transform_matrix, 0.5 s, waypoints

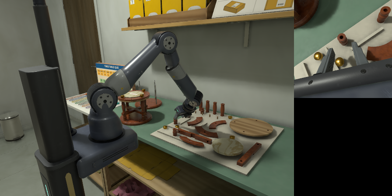R 557 -21 75, 24 66 -71, 94 -35 -1, 42. Base. Camera -372 -746 583, 65 70 -31, 72 -69 -7
matrix: 0.250 0.938 0.240 0.557 0.667 -0.346 0.660 -0.021 0.702 -0.005 -0.712 0.075; gripper: 0.042
base: 0.000 0.000 0.000

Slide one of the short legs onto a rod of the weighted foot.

matrix: 0.245 0.938 0.244 0.572 0.668 -0.346 0.659 0.022 0.702 0.002 -0.712 0.035
